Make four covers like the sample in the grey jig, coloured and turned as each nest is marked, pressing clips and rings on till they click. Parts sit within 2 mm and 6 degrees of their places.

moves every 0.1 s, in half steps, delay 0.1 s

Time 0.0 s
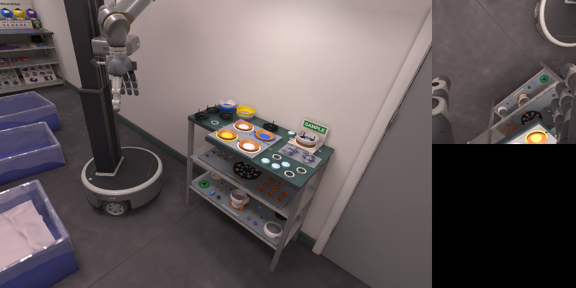C532 R409602486500600500496500600152t500408676i530590678m500590678r470590678e424498578

hold
B500500498
B500500492
B500500483
B500500474
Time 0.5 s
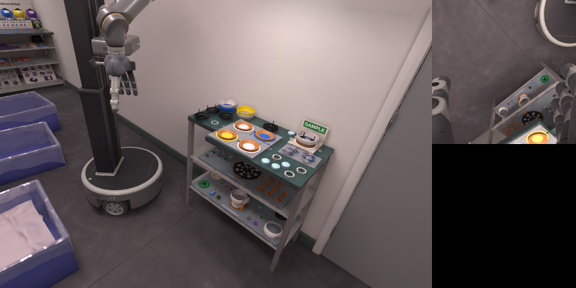C532 R407602485500600500498500600152t500408676i530590678m500590678r470590678e424498577

R497500499 B500500467
R497500499 B500500460
B500500453
B500500446
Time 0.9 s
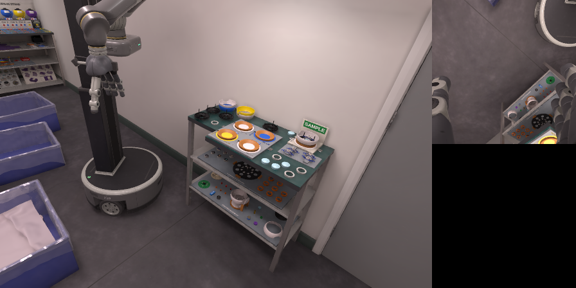C532 R390602479500600500509500600152t500408676i530590678m500590678r470590678e419498569

B500500440
R497500499 B500500435
B500500430
B500500426
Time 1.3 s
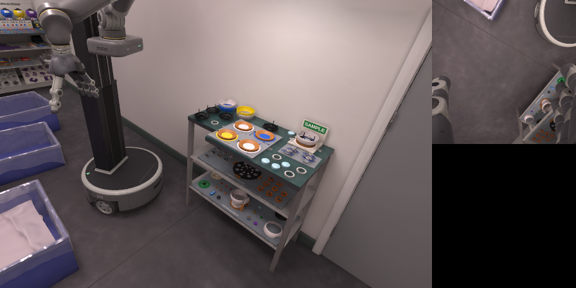C532 R361602472500600500528500596152t500408676i530590678m500590678r470590678e407498555

B500500423
B500500421
B500500419
B500500419
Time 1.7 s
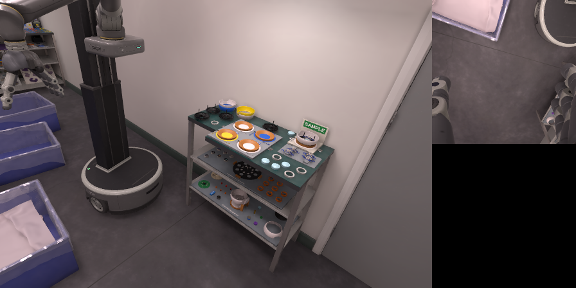C532 R323602471500600500550500587152t500408676i530590678m500590678r470590678e387498541

B500500418
B500500420
B500500422
B500500425
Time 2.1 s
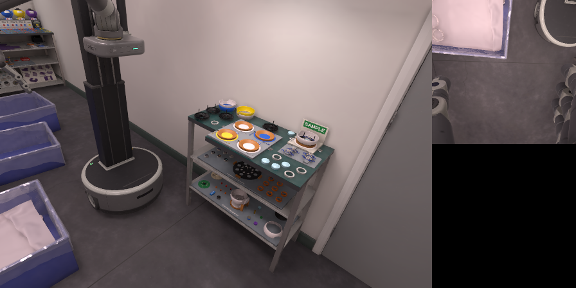C532 R285602480500600500570500572152t500408676i530590678m500590678r470590678e365498532

B500500428
B500500433
B500500438
B500500443
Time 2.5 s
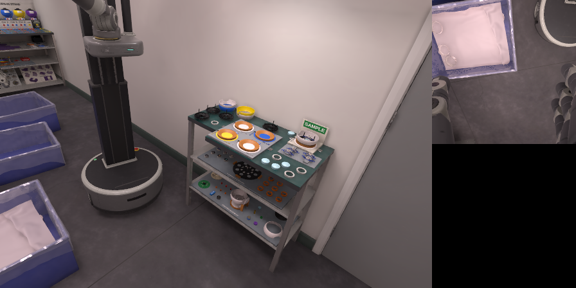C532 R254602495500600500584500555152t500408676i530590678m500590678r470590678e343498529

B500500450
R502500499 B500500457
B500500464
B500500471
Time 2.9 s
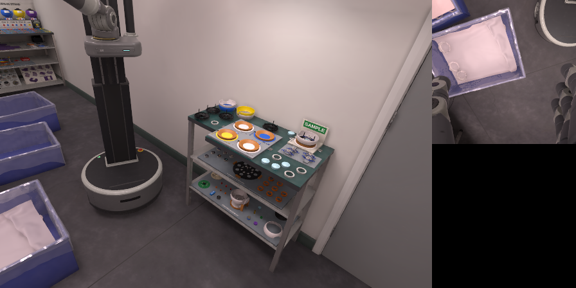C532 R236602509500600500591500542152t500408676i530590678m500590678r470590678e327498530

B500500479
R502498499 B500500488
R503498498
B503500501
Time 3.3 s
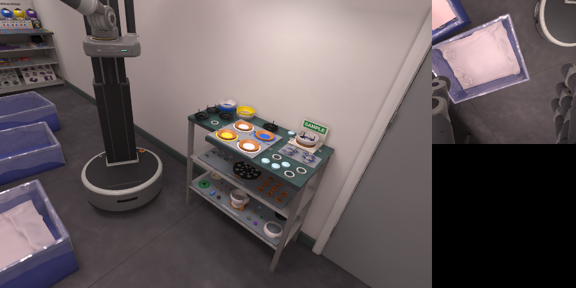C532 R229602515500600500593500537152t500408676i530590678m500590678r470590678e321498531

B509500504
B516500507
B522500509
B527500511
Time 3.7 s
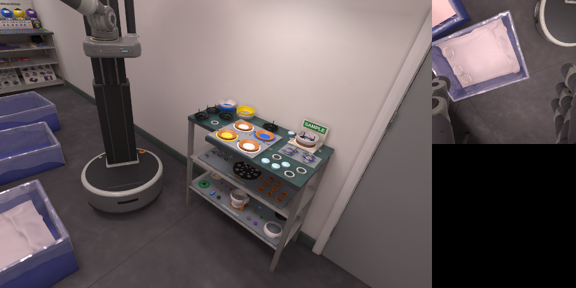C532 R233602509500600500592500538152t500408676i530590678m500590678r470590678e323498527

B532500514
B537501516
B543501518
B548501518
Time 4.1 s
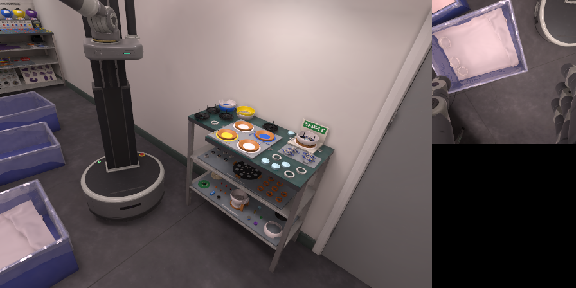C532 R244602490500600500591500542152t500408676i530590678m500590678r470590678e333498514

B552501519
B556501521
R502500499 B560501523
B562501525
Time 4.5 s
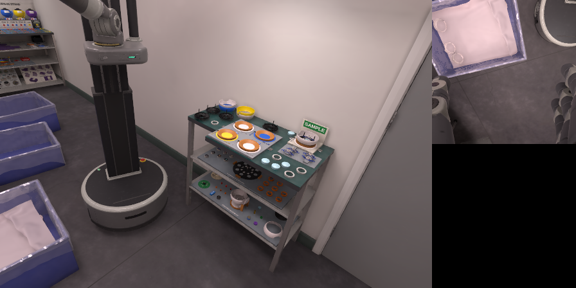C532 R265602459500600500587500549152t500408676i530590678m500590678r470590678e354498486

B565502526
B568502527
B570502526
B571502527
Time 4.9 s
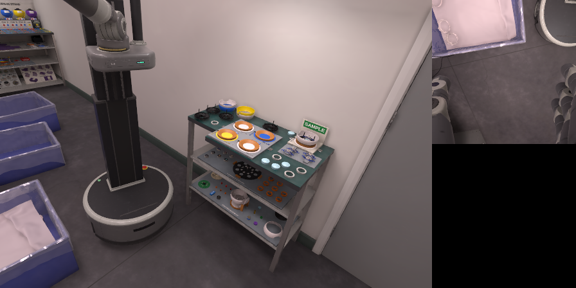C532 R288602430500600500584500555152t500408676i530590678m500590678r470590678e371498467

B572502528
B573502528
B573502528
B571502527
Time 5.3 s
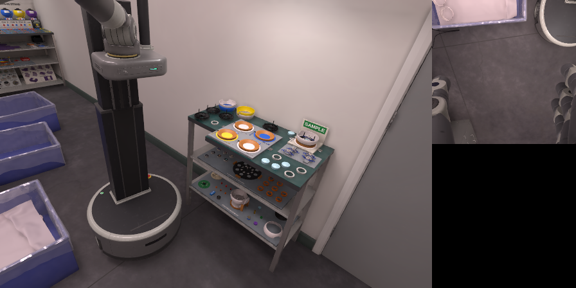C532 R319602397500600500578500562152t500408676i530590678m500590678r470590678e398498441

B570502527
B568502526
B566502525
B563502524
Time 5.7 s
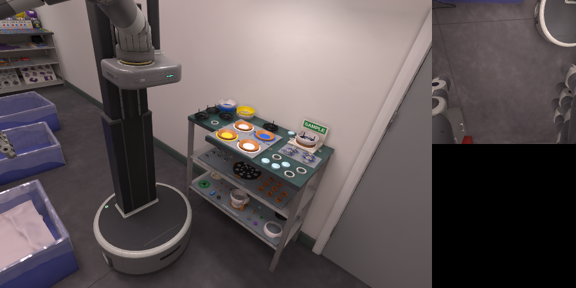C532 R352602368500600500573500568152t500408676i530590678m500590678r470590678e427498419

B561501523
B557501521
B553501521
B548501520
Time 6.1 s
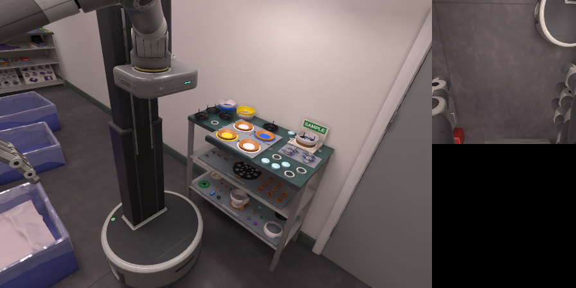C532 R381602345500600500568500574152t500408676i530590678m500590678r470590678e453498401

B544501517
R497500502 B539501515
B534501513
B528501510
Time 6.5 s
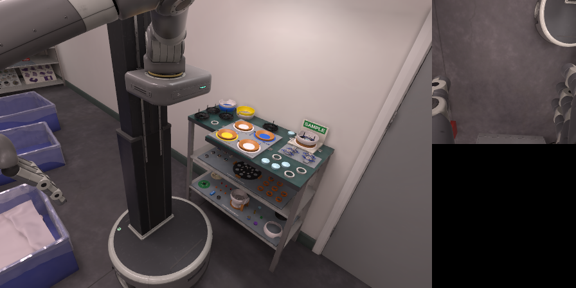C532 R403602330500600500564500577152t500408676i530590678m500590678r470590678e473499389

R499498503 B522501507
B517500505
B511500504
hold
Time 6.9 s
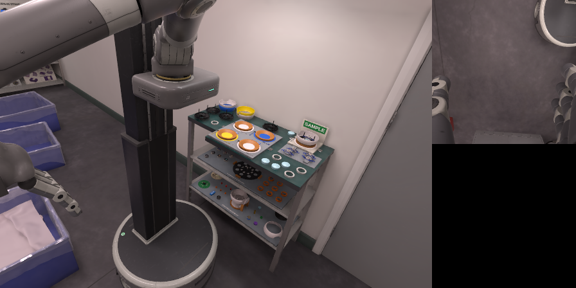C532 R413602324500600500562500578152t500408676i530590678m500590678r470590678e484498383

B500500506
B500500512
B500500519
B500500526
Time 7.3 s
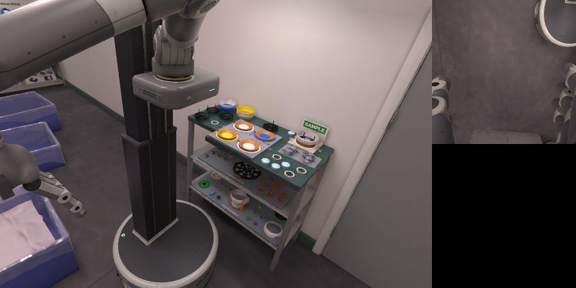C532 R416602323500600500560500580152t500408676i530590678m500590678r470590678e486498383

R503500501 B500500534
B500500541
B500500547
R502500499 B500500552
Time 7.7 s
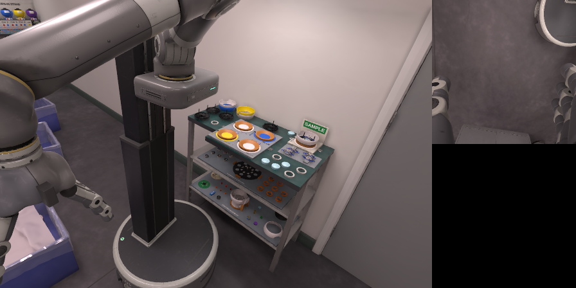C532 R434602320500600500551500586152t500408676i530590678m500590678r470590678e495498387

R502500499 B500500558
B500500564
B500500569
B500500572
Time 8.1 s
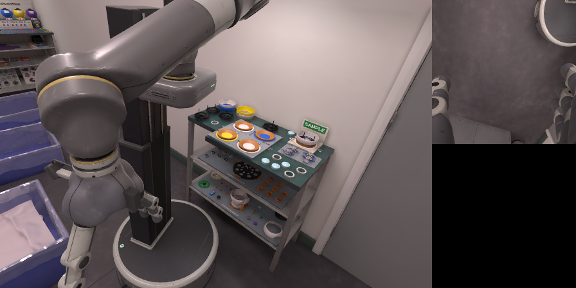C532 R464602319500600500535500594152t500408676i530590678m500590678r470590678e511498396

R501500502 B500500576
B500500578
B500501580
R500498500 B500501581
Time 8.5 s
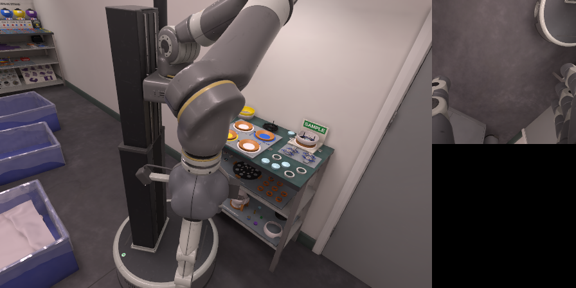C532 R501602326500600500512500599152t500408676i530590678m500590678r470590678e528498412

B499501582
B499501581
B500501580
B500501579
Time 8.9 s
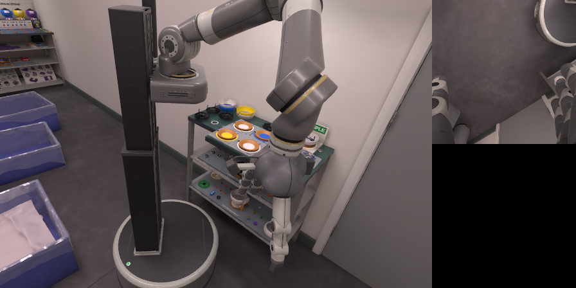C532 R540602345500600500483500599152t500408676i530590678m500590678r470590678e544498438

B500501576
B500501573
B499501568
B499501564
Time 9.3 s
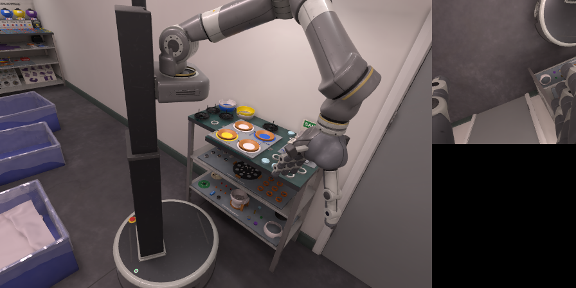C532 R565602366500600500464500593152t500408676i530590678m500590678r470590678e549498455

B500501559
B500501553
R500500500 B499501546
B499501539
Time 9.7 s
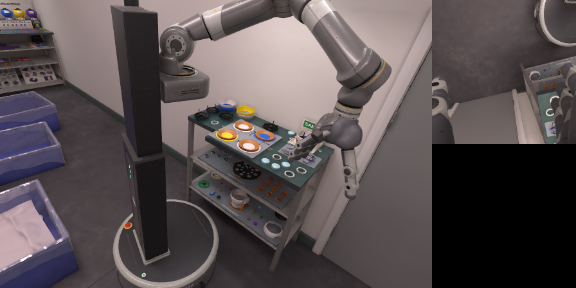C532 R583602387500600500448500586152t500408676i530590678m500590678r470590678e552498473

R496500498 B500501533
R499500498 B500501526
B499501518
R498500497 B499501510
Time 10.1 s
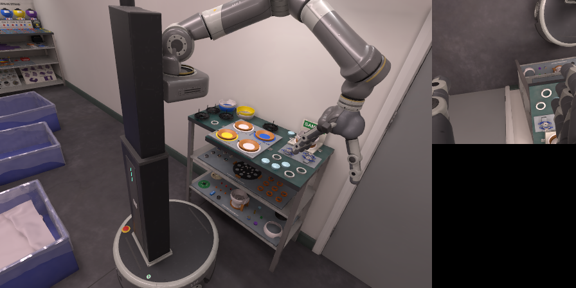C532 R590602400500600500440500580152t500408676i530590678m500590678r470590678e551498483

hold
hold
hold
hold
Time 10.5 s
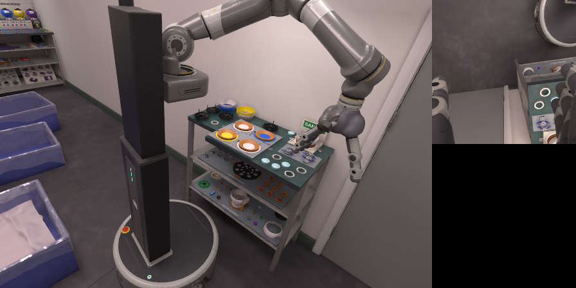C532 R591602401500600500439500580152t500408676i530590678m500590678r470590678e551498484

R494502513 B500500500
R488504531
R480506559
R471508583
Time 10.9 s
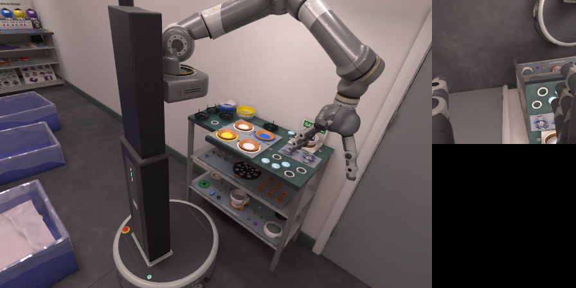C532 R589603408500600500439500580152t500408676i530590678m500590678r470590678e550496490

R465512599
R460514607
R459516610
R460516611
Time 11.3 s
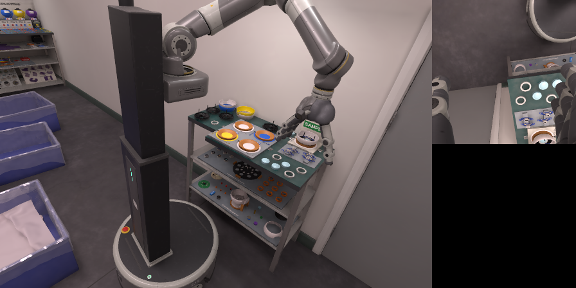C532 R581606428501600500439501580152t500408676i530590678m500590678r470590678e545491505

R460516611
R462518610
R461518608
R461518608
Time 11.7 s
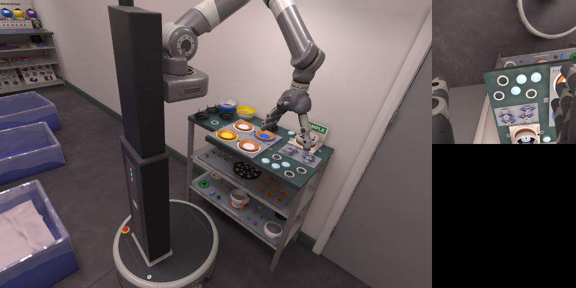C532 R571610455501600499440501580152t500408676i530590678m500590678r470590678e531487528

R461518608e439488568
R459518610e434490564
R459518610e431496564
R462520610e428500563
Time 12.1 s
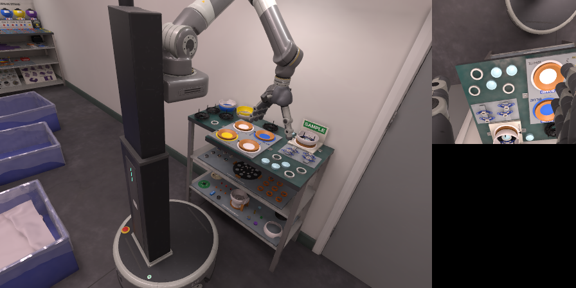C532 R564613476500600499439501580152t500408676i530590678m500590678r470590678e520485540

R462520610
R461518608
R459518610
R460518607
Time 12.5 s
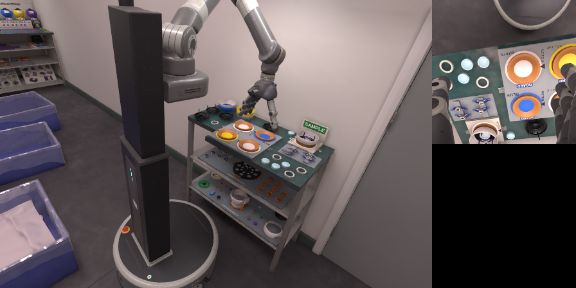C532 R555618501500600499440501580152t500408676i530590678m500590678r470590678e503486554

R466514594e422524548
R474512580e418560565
R476512571e406596577
R475510567e405614570
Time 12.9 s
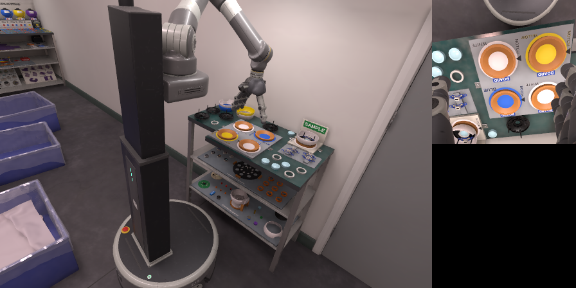C532 R548621521500600499440501580152t500408676i530590678m500590678r470590678e484494567

R479508562e410620556
R481508556e413626542
R481508556e416634528
R481508556e422638515
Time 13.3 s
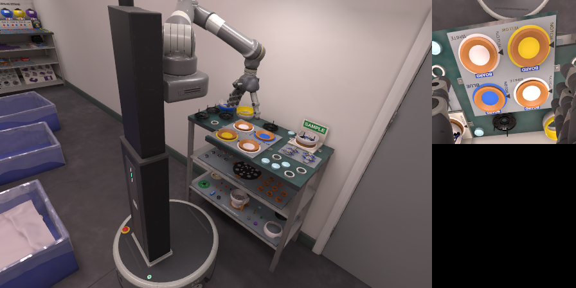C532 R543623535500600499440501580152t500408676i530590678m500590678r470590678e462520580

R481510556
R481508554e440630490
R486506542e456622485
R491506531e477580486
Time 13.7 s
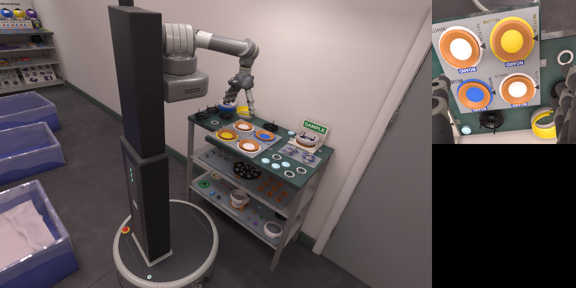C532 R538624547501600499439501580152t500408676i530590678m500590678r470590678e446549580

R495504515e491532494
Re502506499
R501500497
hold
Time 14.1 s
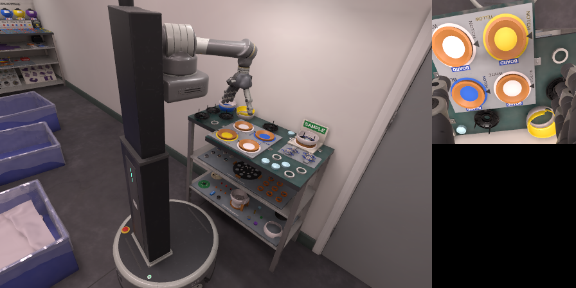C532 R537625550500600500439500580152t500408676i530590678m500590678r470590678e442560578

R503500501500498500500t500505500i500495500m500495500r500495500
R506502501500488500500t500512500i500488500m500488500r500488500
R512504504500476500500i500489500m500489500r500489500
R522508510500456500500t500510499i500490499m500490499r500490499
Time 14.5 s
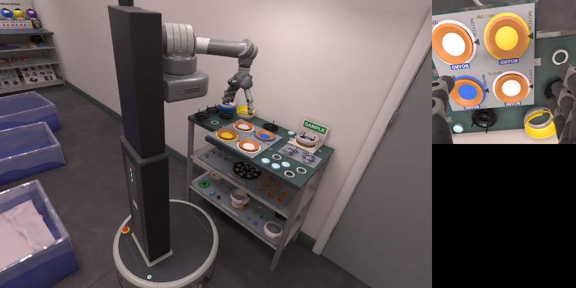C532 R538625550500600500434500575142t500416677i530581679m500581679r470581679e443560578

R530512514500436500500t500508499i500489499m500489499r500489499
R538516516500420500500t500507500i500489500m500489500r500489500
R541516517500414500500t500506500i500488500m500488500r500488500e539478509
R542518519502410499500t500507500i500487500m500487500r500487500e537484507
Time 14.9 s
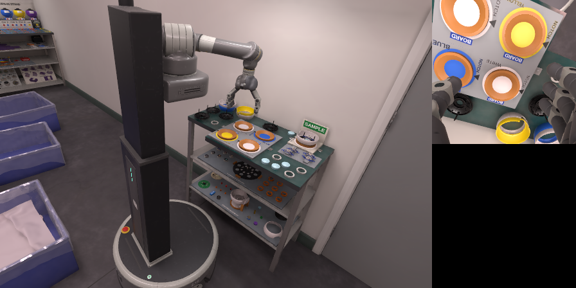C532 R545628554499600500405500532119t500425676i530568678m500568678r470568678e449554580

R543520520502410499500t500508500i500488500m500488500r500488500
R542520519500410500500t500508499i500495500m500495500r500495500
R542520519501410497500t500509499i500495500m500495500r500495500
R540520520502410499500t500510500i500496500m500496500r500496500e539486502
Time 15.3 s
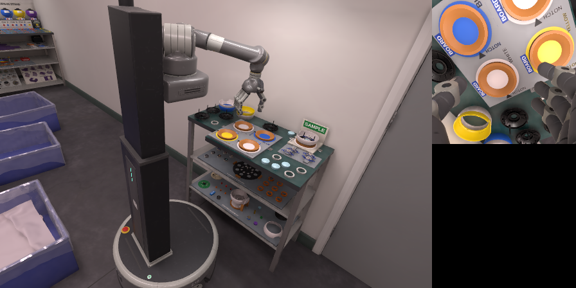C532 R555633558499600500407499464099t500434676i530556678m500556678r470556678e459549582

R540520520502410499500t500511500
R542522519502410499500t500505500i500496500m500496500r500496500
R542522519501410497500t500519499i500488499m500488499r500488499
R542522519499412498500t500503500i500499500m500499500r500499500e538490498
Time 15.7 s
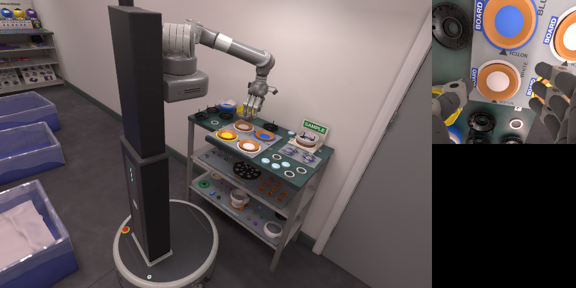C532 R564638562499600500452500412085t500443676i530551678m500551678r470551678e470545582

R540520520499412498500i500503500m500503500r500503500e541496498
R540520520502410499500e542492495
R542520519502410499500e545492493
R542522519500410500500e544492492
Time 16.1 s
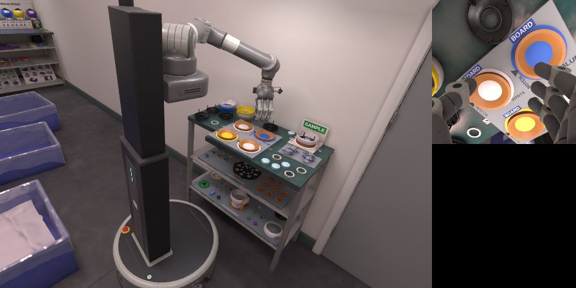C532 R573642567499600500520500402081t500447676i530551678m500551678r470551678e479543581

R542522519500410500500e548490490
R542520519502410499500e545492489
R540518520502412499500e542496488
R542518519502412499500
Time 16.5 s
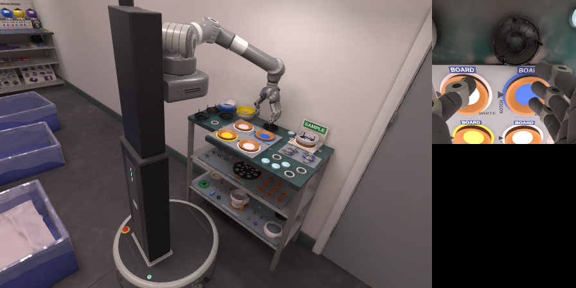C532 R583647571500600499578500437082t500446676i530552678m500552678r470552678e490541579

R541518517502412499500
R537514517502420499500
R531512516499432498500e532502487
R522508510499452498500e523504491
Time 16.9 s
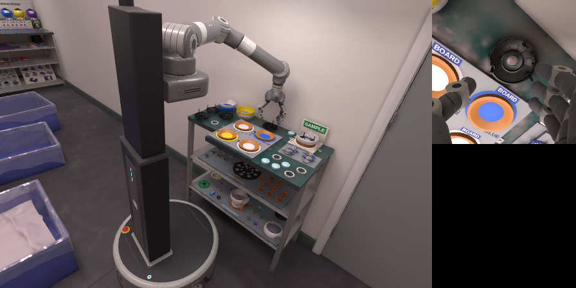C532 R591651575500600500600500496082t500446676i530552678m500552678r470552678e501539575

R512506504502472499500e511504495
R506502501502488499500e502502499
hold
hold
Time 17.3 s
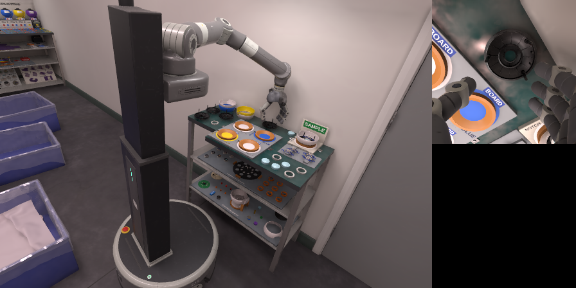C532 R594652576500600500599500516082t500446676i530552678m500552678r470552678e505540574

hold
R489498490504510500500t500495500i500504500m500504500r500504500
R481498484510524501500
R487500498517542501500t500496500
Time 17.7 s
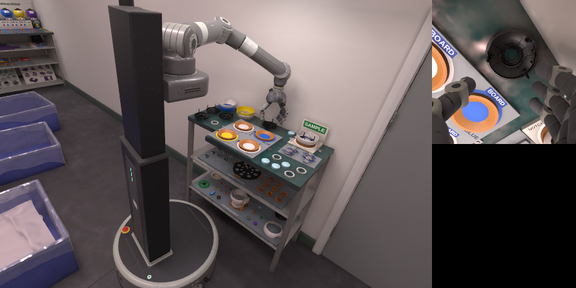C532 R592652575501600502600499510086t500444676i530554678m500554678r470554678e504539574

R502500518523552500500
R514500527519542500500
R517500525512524500500e503508498
R510500517506510499500
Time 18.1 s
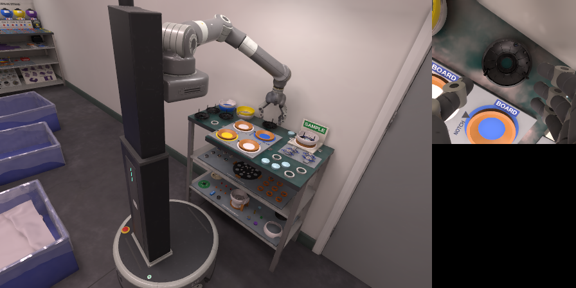C532 R593652579503599515598500478090t500442676i530556678m500556678r470556678e504537574

R503500505502504499500
hold
hold
R500516500500498500500
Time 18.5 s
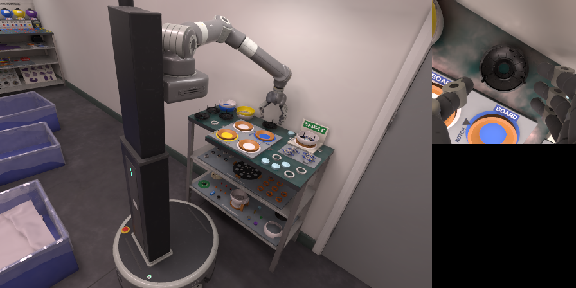C532 R594652580504598517597500475090t500442676i530556678m500556678r470556678e504538574

R500532500
R502536499500498500500
R502528499
R501518497
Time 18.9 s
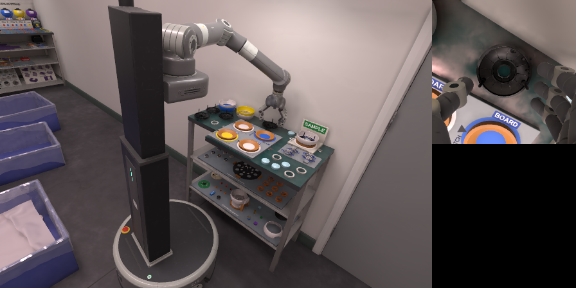C532 R595659580504599517597500476090t500442676i530556678m500556678r470556678e506543573

R500512500
hold
hold
hold
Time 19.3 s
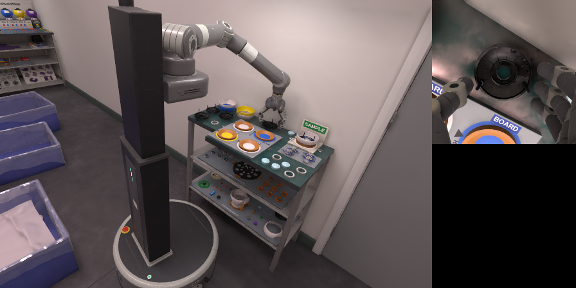C532 R595660580504598517597500476090t500442676i530556678m500556678r470556678e506543573

Rt500504500i500495500m500495500r500495500
Rt500511500i500489500m500489500r500489500
Rt500503500i500498500m500498500r500498500
Rt500502500i500498500m500498500r500498500
hold
Rt500504500i500497500m500497500r500497500
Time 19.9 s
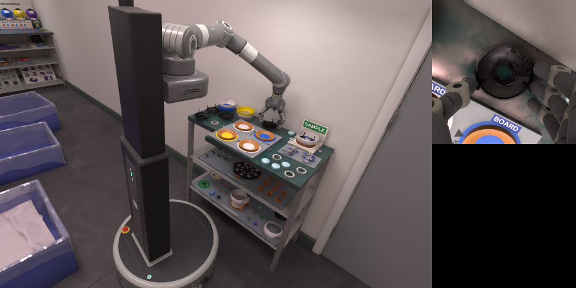C532 R595660580504598517597500476079t500447676i530550678m500550678r470550678e506543573

Rt500507499i500495500m500495500r500495500
Rt500505500
Rt500501500i500500501m500499500r500500501
Rt500503500i500499500m500497500r500499500
R499498498t500505500m500496500
R498490497500498500500t500506500i500497500m500494500r500497500
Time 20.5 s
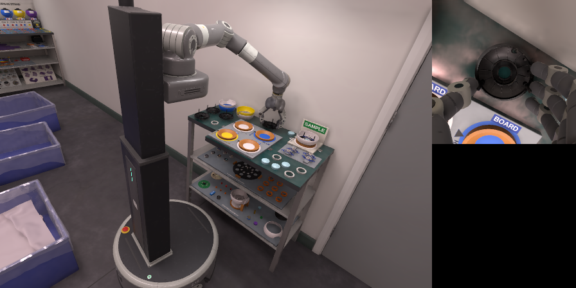C532 R595660580504598517597500476076t500450676i530546678m500549678r470546678e506543573

R498480492500496500500e497490502
R494472478500488500500i500498500m500493500r500498500
R489470460500480500500t500506500i500498500m500492500r500498500
R483470438500468500500t500506499
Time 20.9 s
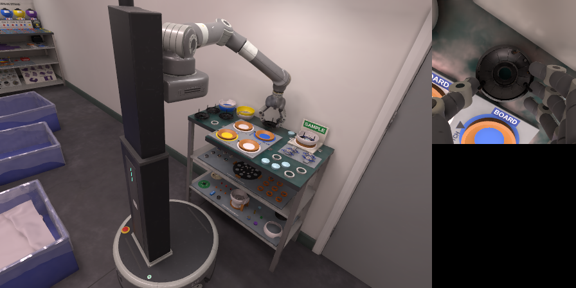C532 R594657578503599517598500481075t500451676i530544678m500549678r470544678e505540573

R476474419500458500500
R472480405500450500500e526454482
R471488400499448503500e535464476
R474494412499454503500
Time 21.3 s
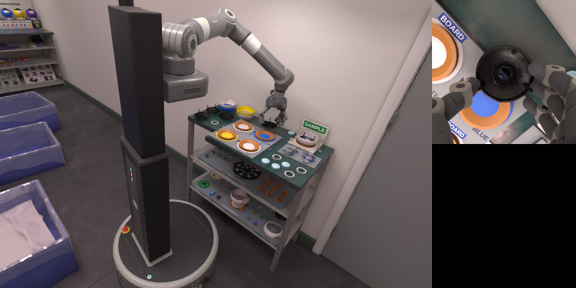C532 R589651561499598518599499511074t500452676i530543678m500550679r470543678e509530571

R480498430498462501500
R485502453498474501500
R490502473498486501500
R496500486498494501500
